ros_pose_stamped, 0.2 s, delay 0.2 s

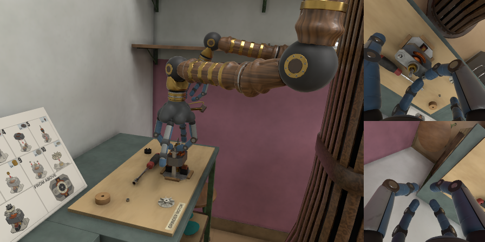R 524 -427 247, 39 -16 -91, 23 97 -7, 44, tips 0 -32 179, 32 0 179, 0 31 179, -31 0 179. L 455 -3 122, 1 0 -100, -100 0 -1, 12, tips 0 16 162, 120 0 175, 1 -16 162, -120 0 174. Base. Camera 200 815 471, 26 -93 -27, -96 -28 4
right_pose: {position: {x: 0.5237, y: -0.4269, z: 0.2472}, orientation: {x: 0.108, y: 0.970, z: -0.059, w: 0.207}}
right_gripper: {position: 0.0439}
right_thumb: {thumb_x: 0.0000, thumb_y: -0.0321, thumb_z: 0.1787}
right_index: {index_x: 0.0319, index_y: -0.0001, index_z: 0.1790}
right_middle: {middle_x: 0.0003, middle_y: 0.0314, middle_z: 0.1788}
right_ring: {ring_x: -0.0312, ring_y: -0.0003, ring_z: 0.1793}
left_pose: {position: {x: 0.4552, y: -0.0034, z: 0.1218}, orientation: {x: -0.707, y: 0.707, z: -0.001, w: 0.003}}
left_gripper: {position: 0.0116}
left_thumb: {thumb_x: 0.0000, thumb_y: 0.0156, thumb_z: 0.1617}
left_index: {index_x: 0.1202, index_y: -0.0002, index_z: 0.1750}
left_middle: {middle_x: 0.0006, middle_y: -0.0156, middle_z: 0.1617}
left_ring: {ring_x: -0.1203, ring_y: 0.0002, ring_z: 0.1742}
base: {forward: 0.0000, left: 0.0000, turn_left: 0.000}

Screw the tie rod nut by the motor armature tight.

right_pose: {position: {x: 0.5238, y: -0.4270, z: 0.2470}, orientation: {x: 0.109, y: 0.971, z: -0.059, w: 0.206}}
right_gripper: {position: 0.0440}
right_thumb: {thumb_x: 0.0000, thumb_y: -0.0319, thumb_z: 0.1791}
right_index: {index_x: 0.0321, index_y: -0.0001, index_z: 0.1789}
right_middle: {middle_x: 0.0003, middle_y: 0.0318, middle_z: 0.1791}
right_ring: {ring_x: -0.0313, ring_y: -0.0003, ring_z: 0.1792}
left_pose: {position: {x: 0.4552, y: -0.0039, z: 0.1213}, orientation: {x: -0.918, y: 0.397, z: -0.001, w: 0.002}}
left_gripper: {position: 0.0138}
left_thumb: {thumb_x: 0.0000, thumb_y: 0.0161, thumb_z: 0.1626}
left_index: {index_x: 0.1446, index_y: -0.0002, index_z: 0.1588}
left_middle: {middle_x: 0.0007, middle_y: -0.0163, middle_z: 0.1627}
left_ring: {ring_x: -0.1445, ring_y: 0.0002, ring_z: 0.1585}
base: {forward: -0.0001, left: 0.0000, turn_left: 0.000}
